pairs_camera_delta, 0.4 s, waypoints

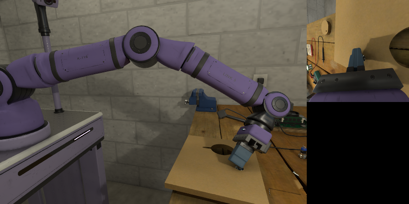R 233 163 497, -58 81 -13, 8 21 97, 0. Camera 351, -5 -97 -24

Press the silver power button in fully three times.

position x=-5 y=-37 z=-9 rotation rx=+0.2 ry=-0.1 rz=+0.3 grip=+40
